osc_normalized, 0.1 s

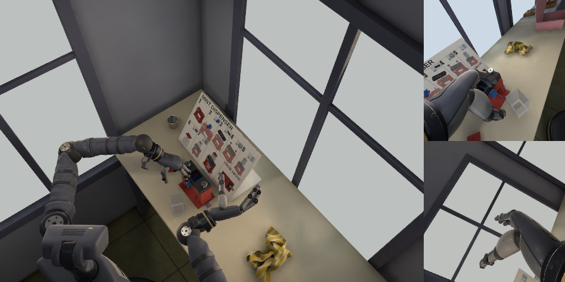R 544 -203 553, 89 39 23, 40 -92 0, 96, tips 15 -12 123, 21 106 124, 4 106 125, -13 107 122, -28 104 102. L 529 103 189, -18 -26 -95, -68 73 -7, 66, tips 15 -6 124, 24 -88 125, 6 -88 125, -9 -40 66, -22 -40 59. Base. Camera 68 -523 1686, 40 36 -84, 67 -74 0

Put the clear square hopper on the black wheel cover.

[0.000, 0.000, 0.000, 0.000, 0.000, 0.000, -1.00, 0.000, 0.000, 0.000, 0.000, 0.000, 0.000, 0.000, 0.000, 0.000, 0.000, 0.000, 0.000, 0.000, 0.000, 0.000, -0.032, -0.011, -0.038, -0.020, 0.052, 0.084, -0.55, 0.000, 0.008, 0.000, 0.000, -0.007, 0.000, 0.000, -0.008, 0.000, 0.000, 0.000, 0.000, 0.000, 0.000, 0.000, 0.000, 0.000, 0.000]
